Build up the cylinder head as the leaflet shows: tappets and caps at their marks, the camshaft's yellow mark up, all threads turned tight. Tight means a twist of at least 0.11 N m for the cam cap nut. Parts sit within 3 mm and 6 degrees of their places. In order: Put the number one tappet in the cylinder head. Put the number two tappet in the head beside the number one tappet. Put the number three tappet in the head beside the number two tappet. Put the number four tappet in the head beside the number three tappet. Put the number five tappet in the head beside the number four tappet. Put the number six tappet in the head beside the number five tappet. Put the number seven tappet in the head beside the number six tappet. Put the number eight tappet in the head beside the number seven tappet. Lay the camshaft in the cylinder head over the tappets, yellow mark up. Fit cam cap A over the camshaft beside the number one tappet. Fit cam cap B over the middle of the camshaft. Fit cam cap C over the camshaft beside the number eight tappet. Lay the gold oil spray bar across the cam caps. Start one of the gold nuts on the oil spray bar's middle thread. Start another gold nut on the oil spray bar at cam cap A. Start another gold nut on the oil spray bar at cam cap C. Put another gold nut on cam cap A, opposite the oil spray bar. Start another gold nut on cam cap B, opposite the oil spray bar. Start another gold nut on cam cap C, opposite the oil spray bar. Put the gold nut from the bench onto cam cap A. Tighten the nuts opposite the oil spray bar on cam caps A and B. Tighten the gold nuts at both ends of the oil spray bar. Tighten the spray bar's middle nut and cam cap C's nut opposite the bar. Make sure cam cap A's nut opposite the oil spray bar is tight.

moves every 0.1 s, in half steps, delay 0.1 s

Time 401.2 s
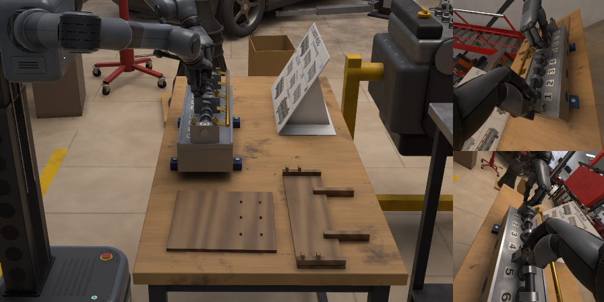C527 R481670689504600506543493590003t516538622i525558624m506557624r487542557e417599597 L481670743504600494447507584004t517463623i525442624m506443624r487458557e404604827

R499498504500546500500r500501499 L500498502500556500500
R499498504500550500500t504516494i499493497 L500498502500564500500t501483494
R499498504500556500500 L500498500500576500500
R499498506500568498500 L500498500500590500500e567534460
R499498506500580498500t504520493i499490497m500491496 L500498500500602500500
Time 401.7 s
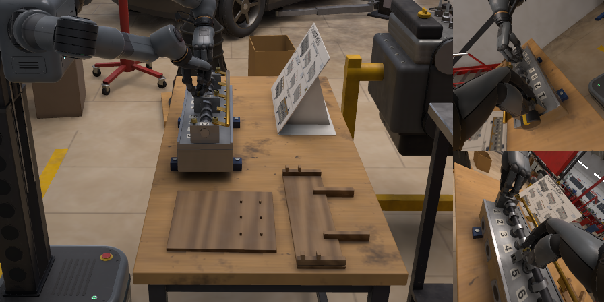C527 R481671689506600503582493556004t516538622i525559623m506557624r486543556e416604595 L481670743499600493510508599004t517463623i525442624m506442624r486457557e415611820

R501498506500594500500t504521492i499489497e549526539 L500498500500610500500t501485494e587530427
R501498506500604500500m500490495 L500498500500612500500
R503500505498610498500t504519492i499490496m500491495e577520584 L502500500500612500500t501485495i499507498m500508496
R503498505498604498500t503517493i499491496m500493496 L502498500502604500500e562508414
R503498504498566498500t503515494i499492497m500494497 L500498500502566500500
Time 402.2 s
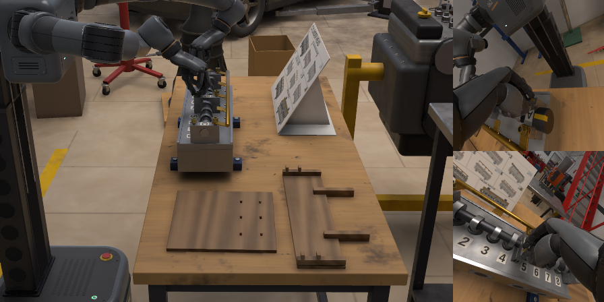C527 R481671690507600498594492467003t516538623i525558624m506557624r486543556e432610611 L481670742493600495590508543004t517463623i524442624m506443624r486457557e435617799

R502498502498524500500t503514495i499493498 Lt501486495
Rt504515495 Lt500487495m500507496
R502498502 Lt500490496i500505498m500506497
Rt503512496i500494498m500495498 Lt500492497i500504498m500504497
R502498502500498498500t501504499i500498499m500498499 L498498502502498500500t500497499i500501499m500501499
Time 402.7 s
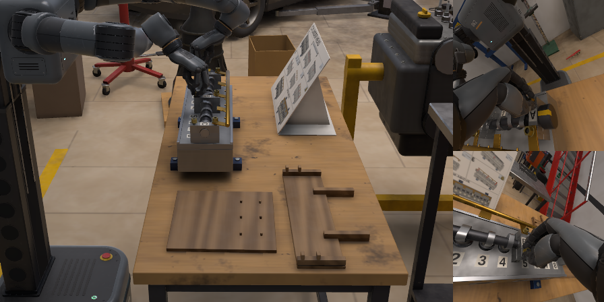C527 R481671690507600497590493457004t516538623i525559624m506557624r486543556e434610615 L481670742493600496594508534005t517464623i524442624m506443623r486457557e437617797

R502498502500496498500t500499500i500501500m500501500 L498498502502494500500t501500500i500499500m500499500
R502498502500494500500t500499500i500501500m500502500 L500498502502494500500t500501500i500499500m500498500
R502496502498492500500t500498500i500502500m500502500 L500496502500492500500t500501500i500498501m500497501
R502496500498484500500t500498500i500503500m500503500 L500496500500484500500t500502500i500497500m500497500
R500496500500470500500t500495500i500505500m500505500r500499502 L498498502500472500500t500505500i501495500m500495500r500501502
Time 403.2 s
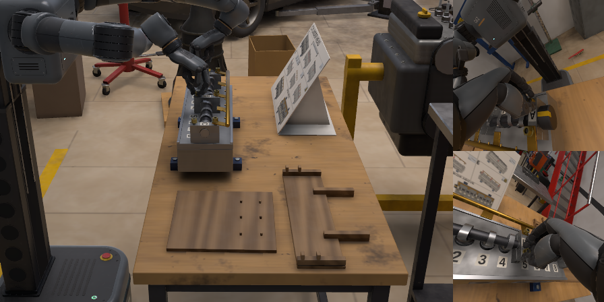C527 R481670691507600497593492465010t516534623i525561624m506561624r486543556e433610613 L481670742494600496591507542010t517466623i525439625m506440624r486457557e436617798

R498498498500440500500t501494500i500503500m500505500r500499505 L496498503500442500500m500496500r500501505
R497500496500412500500m500503500r500499505e441482431 L496498501500412500500m500497501r500502506e449486568
R497498495500402500500t501498500i500501500r500499506 L496498501500398500500m500498501r500502506
R497498495500402500500r500499505 L496498501500396500500r500501505
R499500496502412500500r500499504 L496500501500400500500e424468565
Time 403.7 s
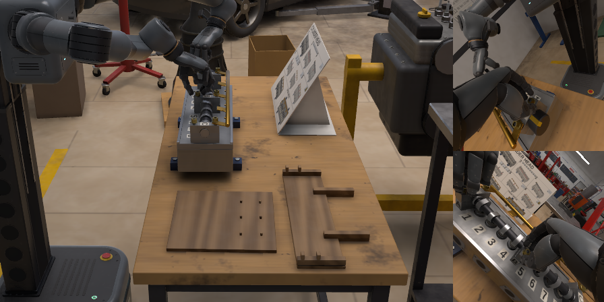C527 R481670690507600501592493539019t517529623i525565624m506565624r487541564e419606597 L481669743497600494536507593019t517471623i525435625m506435624r487460564e421613816

R504500497502424500500 L496502501500404500500r500500502
R504500497500436500500r500500501 L498502500500414498500
R504498497500444500500r500500501 L498500500500424498500t500501500
R502498498502452502500 L498498498498436498500
R502498498502458500500e507476513 L498500498498446498500
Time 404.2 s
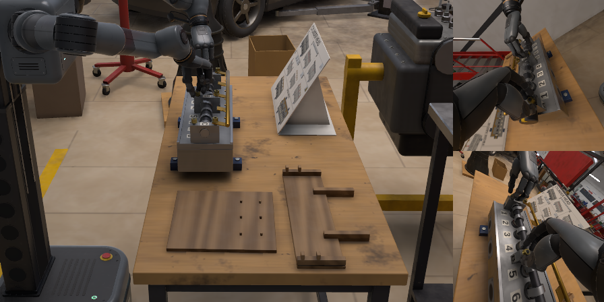C527 R481670690505600506555493583020t517529623i525565624m506565624r487540567e416599596 L481669743503600494461507592020t517471623i525435625m506435624r487460566e406605825

R502500500500458500500 L498500498500452500500
R502500500498458500500 L500500498500454500500
R500500498498454500500 L500500498500454500500
R500502498500446500500 L499500496500452500500
R500500500500434502500 L500500498500448500500
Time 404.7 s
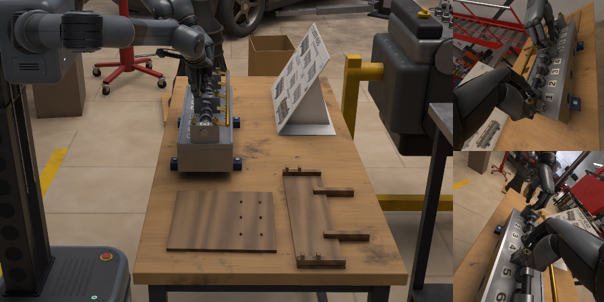C527 R481670689503600507515493599020t517529623i525565624m506565624r487540567e420602599 L480670742505600495425507566020t517472623i525435625m506435624r487460566e401605827

R500500500500420502500 L500500498500442498500e509512496
R502500502500408500500 L502500498500432498500
R504500501500400500500e563532577 L502500498500420500500
R502502502498396500500 L502500498500410500500
R502502502498394498500 L504500497500404500500e579534455
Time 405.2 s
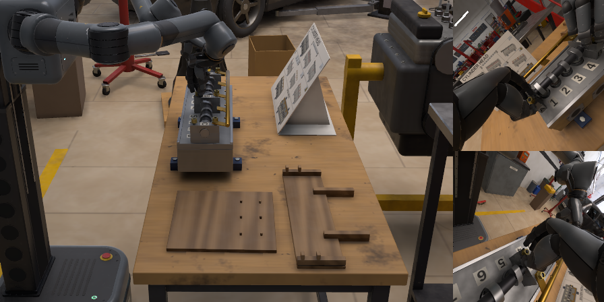C527 R481670690496600506435493576020t517529623i525565624m506565624r487540567e435612616 L480670742507600499400507504020t517472623i525435625m506435624r487460566e409612824

R502504502498394498500 L504500497500400500500
R504502499498402500500 L502502498502404500500
R502502500496438501500e519502563 L499502496504440501500
L500500498502478502500
hold
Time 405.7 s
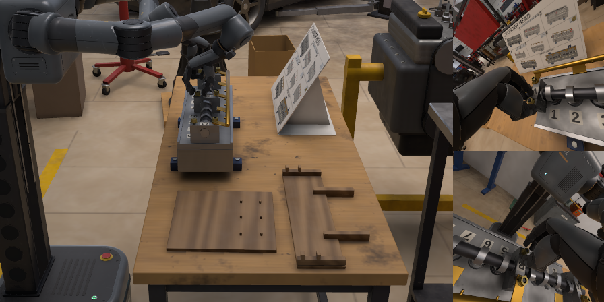C527 R482670690493600502402493519019t517529623i525565624m506565624r487540567e443614634 L481670742506600503418506443020t517472623i525435625m506435624r487460566e425618812

hold
R500500500500500498500
hold
hold
L502500500
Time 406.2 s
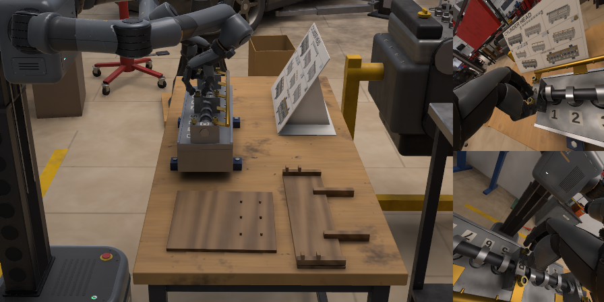C527 R482670690494600502402494519019t517529623i525565624m506565624r487540567e443614634 L481670742506600503418506443020t517472623i525435625m506435624r487460566e425618812

L500500500
hold
hold
hold
R500500500500502500500t500504500i500497500m500496500 L500500500500504500500t500496500i500504500m500505500
R498500498500506500500 L498502498500506500500
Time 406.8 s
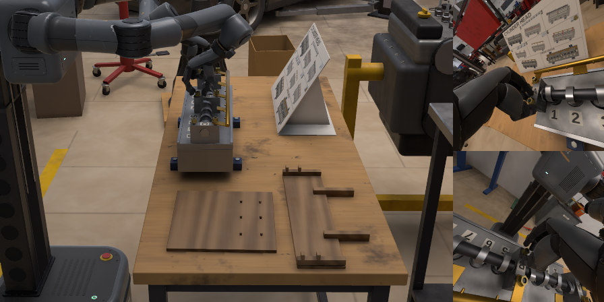C527 R482670690494600501402494519018t517530623i525564624m506564624r487540567e443614634 L481670742506600503418506444018t517471623i525436625m506436625r487460566e425618812

R498500498500506500500i500497500m500496500 L498502500500506500500i500505500m500505500
R500500500500506500500t500503500i500496500m500495500 L500500500500508500500t500497500i500505500m500504500
R500500500500508500500t500503500 L500498500500508500500t500497500
R500500500500512500500t500503500i500496500 L498500500500510500500t500497500e493490507
R500500500500520500500t500504499i500499500m500498499 L498500500500520500500t500501500e485488515
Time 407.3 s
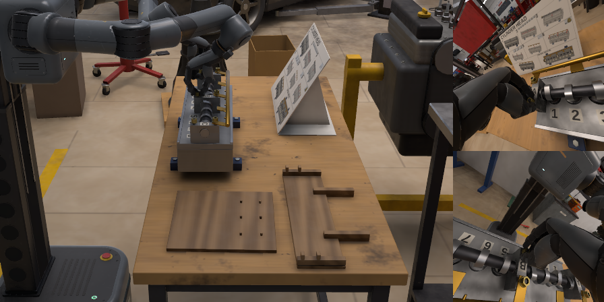C527 R482670690494600502404494527008t517534623i525560624m506558625r487540567e442614632 L481670742506600503414507450008t517467623i525441625m506442625r487460566e424617813

R498500498500536500500t502515494i499493497m500493496r500500498 L498500500500536500500t501492497i500506498m500504498r500500499
R498500498500564500500t502518493i499492497m500492496r500500497e480492441 L498500500500564500500t502483494i499511496m500508496r500500497
R496500499500590500500t502515494 L496500503498586500500t502478491i499512495m500510495
R496498499502602500500t502517493i499491497m500492496r500500497e452484404 L496498503498594498500r500500497
R496498499502602500500t503520492i499490496m500490495r500500497 L498498502500592498500t501481493m500510495r500500497
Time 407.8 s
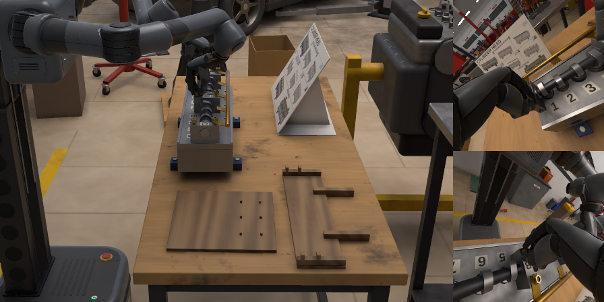C527 R482670689497600505440494580004t517537622i525558624m506557624r487540563e434612614 L481671742506600499401506510003t518463622i524444624m506444624r487460563e409611825

R494500501500598500500t503522490i499489495m500489494r500500497e442464424 L499498504500582500500r500500497
R494500501500594500500t503522491r500500497 L499498504498572500500t501482493r500500497
R496500501500582500500t503521491i499490496m500490495r500500497 L500498502498562500500t501484494i499509497m500509496r500500497
R496498503500570500500 L500498502498554500500t501486495m500508496
R498498502500558500500r500501498e472458485 L500498502498548500500t501487495i499508497r500499498e505478495
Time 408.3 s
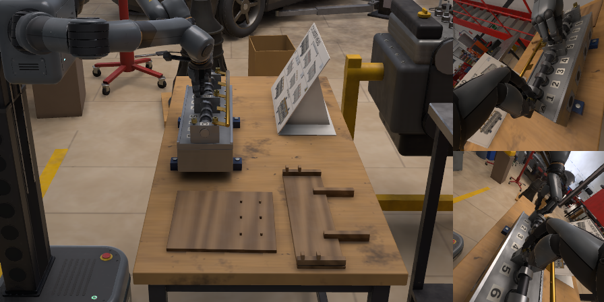C527 R481671689502600506518494598003t516537622i525558623m506557624r487540559e420602599 L480671742505600495428507569003t517463622i524443624m506443624r487460559e402605827

R498498502500550500500 L500498502500544500500t501488496m500507496
R498498502500544500500 L500498502500544500500t501489497i499507498m500507497r500499499
R499498504500540500500t503519493i499490497r500501499 L500498502500546500500r500499499
R499498504500540500500 L500498502500550498500r500499499
R499498504500542500500 L500500502500554500500t500490497m500506497r500499499
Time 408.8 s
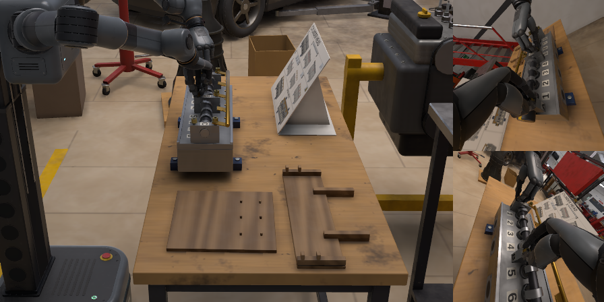C527 R481671689505600505557493582003t516537622i525558624m506557624r487542557e416597597 L481671742503600493464508593004t518464623i524443625m506444624r487458557e406604825

R499498504500548500500t504517493i499491496m500492495r500501499 L500500502500566500500t500492497i500505498m500505497
R499498504500556498500t504516494i499492497m500492496 L502498502500578500500t499494498m500504498r500499500
R499498504500566498500t504514495i499493497m500493496 L502498502500590500500t499495498i500504498e568530455
R499498506500578500500 L502498502500598500500
R501498506500590500500t503514495e552520544 L502498502500602500500t500493498i500505498m500505497
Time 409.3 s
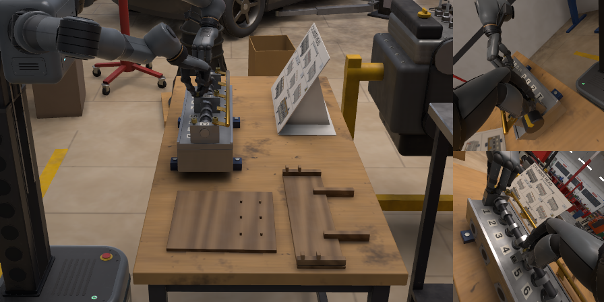C527 R481671690507600502592492537004t517537622i525558624m506557624r486543556e419604597 L481671743497600493537508592005t517464623i524443624m506444625r486457557e422612815

R501498506500598500500t503516494i499491497m500491496 L502498502500602500500t500491497i500506498m500506497
R503498505500604500500e571516579 L502498500502602500500t500488496i499507498m500507496
R503498505498598500500t503518494i499490497m500491496 L502498500502596500500
R501498504498560498500 L502498500502560500500t500488496i499508498m500508496
R501498504498522498500 L500498500502522500500m500507496
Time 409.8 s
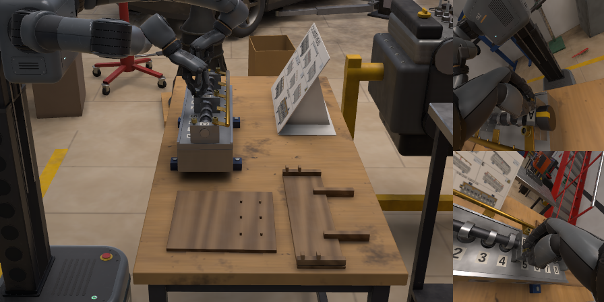C527 R481671690507600497591492458003t516537623i524558624m506556624r486543556e434608614 L481671742493600496593508535004t517463622i524443625m506444625r486457557e436617797

Rt503515494i499492497m500492496 Lt500490497
Rt503513495i499493497m500493496 Lt500493498i500506498m500506497
R502498502500498500500t502509497i500495498m500495497 Lt500494499i500504499m500504498
R500498502500496500500t501503499i500498499m500498499 L500498502500498500500t500498499i500501499m500501499
R500498502500494500500t500500501i500501500m500501500 L500498502500494500500t500500499i500499500m500499500
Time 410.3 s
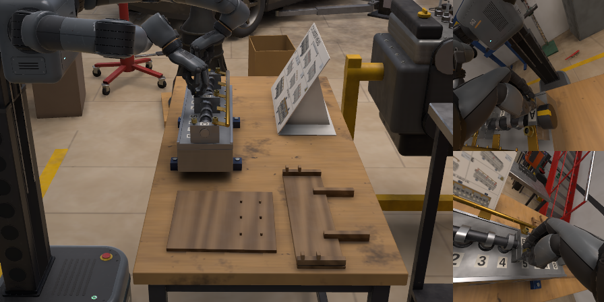C527 R481671690508600497590492458004t516537623i525559624m506557624r486543556e434608615 L481671742493600497594507534005t517464623i524443625m506443625r486457557e437617797

R502496502500494500500t500499500i500501500m500502500 L500496502500492500500t500501500i500499500m500499500
R502494502498492500500t500499500i500501500m500502500 L500496500500492500500t500502500i500499500m500498500
R500494502498484500500t500498499i500502500m500502500 L498496500500484500500t500502500i500498499m500498499e494490511
R500496500500470500500t500495500i500505500m500506500r500499502e481486475 L498496502500472500500t500506500i501494499m500493499r500501502
R500498498500440500500t501494500i500504500m500507499r500499505 L498496502500442500500i501493499m500492499r500501505
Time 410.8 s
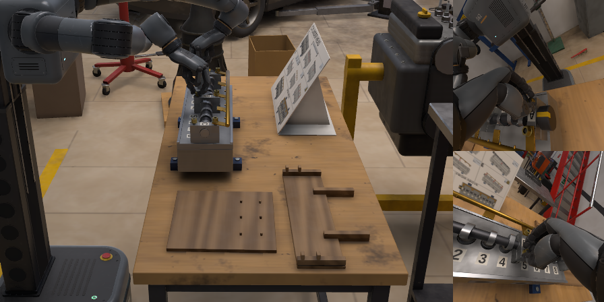C527 R481670691508600498595492471012t516533623i525562624m506561625r486543556e432607611 L481670743494600496588507547012t517468623i525439624m506439624r486457557e435615800

R497498496500412500500r500498507 L496498503500412500500m500494500r500503507
R495500495500400500500m500502500r500498506e432486428 L494500501500398500500t500501501i500499501m500499501r500502506e433480579
R497500495500402500500m500499500r500499505 L494498501500396500500i500501501r500501505
R499500496500412500500 L496500501500400500500i500501500m500501500
R501502496500424500500m500499500r500500502 L498502500498404500500
